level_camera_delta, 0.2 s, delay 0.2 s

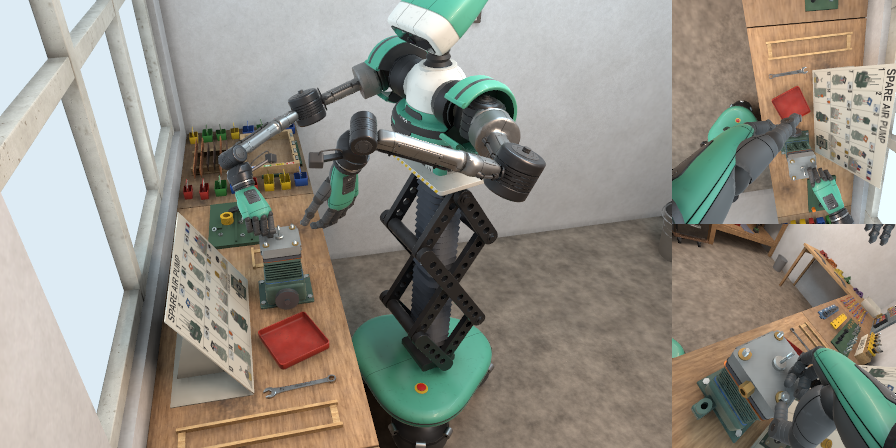R -226 867 1242, 1 100 0, 54 -1 -84, 10, tips 17 29 107, 17 65 108, 6 43 74, -10 40 66, -22 39 59. L -77 607 1009, -64 41 65, -24 -91 34, 10, tips 69 -88 87, 29 -109 120, 5 -116 127, -18 -110 121, -41 -93 104. Base. Camera 1057, -2 56 83, 100 4 0

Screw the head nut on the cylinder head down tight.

R499500501500500500499t500501500i500498500m500500500r500500500l500500500 L500499502500500500499t499501500i500500500m500500500r500500500l500500500 B500500500
